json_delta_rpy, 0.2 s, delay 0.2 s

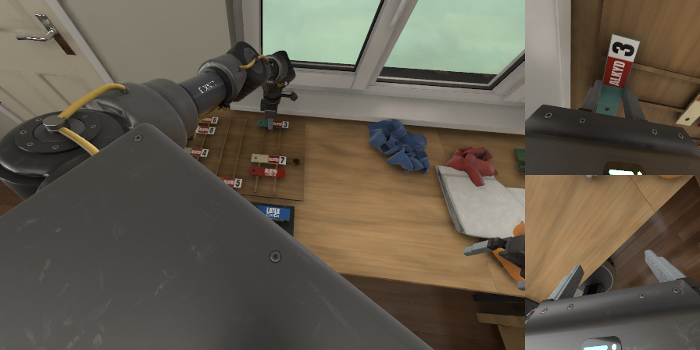R 517 -357 895, 0 0 -100, 0 -100 0, 110. L 634 440 766, 0 0 -100, -84 -55 0, 37. Head 40 60. Camera 102 42 1459, 38 32 -87, 64 -77 0

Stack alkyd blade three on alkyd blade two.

{"left": {"position": {"x": -31.0, "y": -22.3, "z": 13.2}, "rotation": {"roll": -0.1, "pitch": 0.1, "yaw": -0.4}, "grip": 0.25}}
